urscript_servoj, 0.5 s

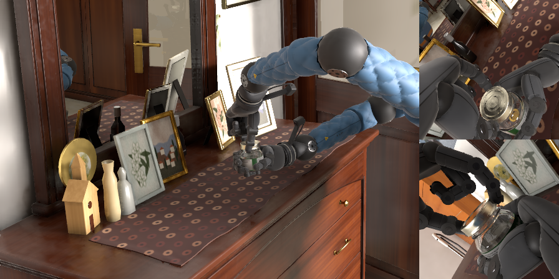R joints 73 -8 -91 62 -92 -7 -110, 514 311 108, -28 96 -2, 96 29 0, 18, tips 16 31 120, 26 73 123, 6 57 121, -14 43 56. L joints -26 130 25 107 125 -32 -8, 532 292 154, 0 0 -100, -81 59 0, 20, tips 11 -27 122, 27 -81 123, 6 -45 63, -14 -43 57. Torso joints 345. Camera -296 1724 688, 52 -80 -30, -84 -53 -5
servoj([1.2779, -0.1416, -1.5832, 1.0860, -1.6016, -0.1278, -1.9184]) # right
rq_move(208) # right
set_thumb([0.016, 0.031, 0.120]) # right
set_index([0.026, 0.073, 0.123]) # right
set_middle([0.006, 0.057, 0.121]) # right
set_ring([-0.014, 0.043, 0.056]) # right
servoj([-0.4620, 2.2727, 0.4434, 1.8603, 2.1775, -0.5666, -0.1466]) # left
rq_move(203) # left
set_thumb([0.011, -0.027, 0.122]) # left
set_index([0.027, -0.081, 0.123]) # left
set_middle([0.006, -0.045, 0.063]) # left
set_ring([-0.014, -0.043, 0.057]) # left
set_torso([0.345])

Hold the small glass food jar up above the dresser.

servoj([1.2677, -0.1509, -1.5654, 1.0714, -1.5757, -0.1115, -1.9667]) # right
rq_move(247) # right
set_thumb([0.023, 0.073, 0.098]) # right
set_index([0.025, 0.060, 0.121]) # right
set_middle([0.006, 0.038, 0.112]) # right
set_ring([-0.013, 0.043, 0.056]) # right
servoj([-0.6124, 2.1954, 0.6390, 1.7594, 2.2908, -0.7263, -0.4898]) # left
rq_move(197) # left
set_thumb([0.011, -0.026, 0.122]) # left
set_index([0.027, -0.083, 0.123]) # left
set_middle([0.006, -0.044, 0.064]) # left
set_ring([-0.013, -0.043, 0.057]) # left
